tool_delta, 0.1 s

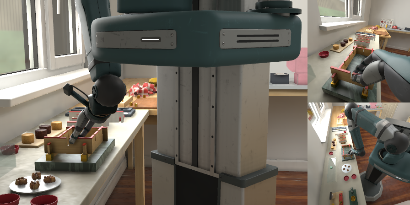R -222 271 1092, -59 80 14, 15 -6 99, 1, tips 14 40 124, 21 55 125, 4 56 125. Base. Camera 356, 0 16 99, 100 1 0

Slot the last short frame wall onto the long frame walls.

R497500504500500500499t501516494i499489496m501494497 B500500500
